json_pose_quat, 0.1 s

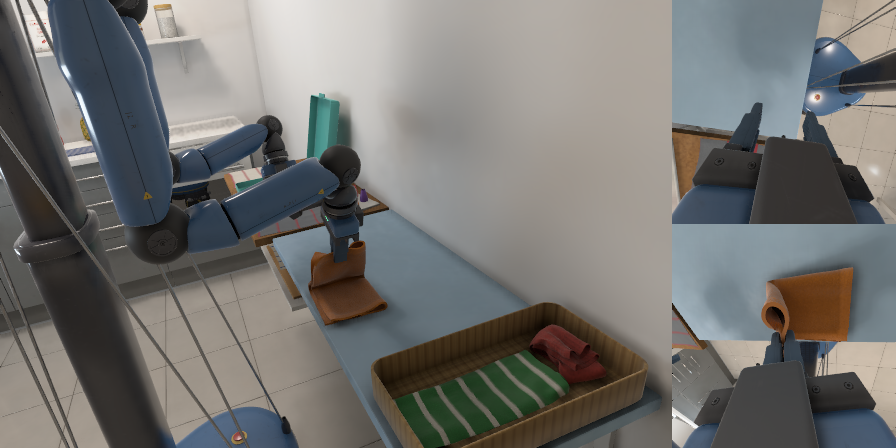R 390 -108 110, 1 33 -94, -3 -94 -33, 7. L 365 230 111, 0 -42 -91, -100 0 0, 60. Base. Camera 144 -899 540, 27 88 -40, 93 -34 -11
{"right": {"position": [0.390, -0.108, 0.110], "rotation": [0.166, -0.986, 0.015, -0.001], "gripper": 0.007}, "left": {"position": [0.365, 0.230, 0.111], "rotation": [0.153, 0.691, -0.690, 0.151], "gripper": 0.060}, "base": [0.000, 0.000, 0.000]}

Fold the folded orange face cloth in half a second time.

{"right": {"position": [0.389, -0.137, 0.096], "rotation": [0.198, -0.980, 0.009, 0.000]}}
